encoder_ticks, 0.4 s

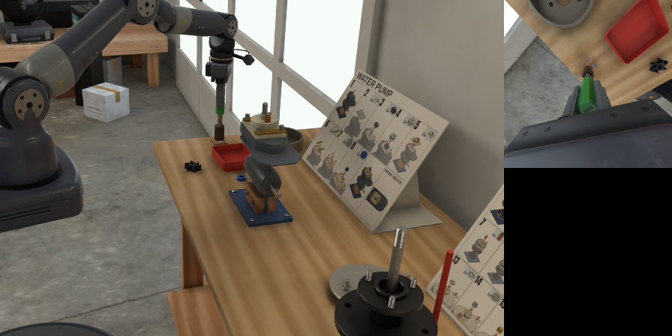R joints -21 69 33 0 78 55, 667 233 132, -1 -1 -100, -56 -83 1, 25. Torso joints 501. Base. Camera -101 -1210 700, 47 77 -43, 86 -51 4
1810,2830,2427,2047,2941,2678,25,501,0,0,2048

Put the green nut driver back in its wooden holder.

1809,2832,2432,2045,2934,2679,0,501,0,0,2048
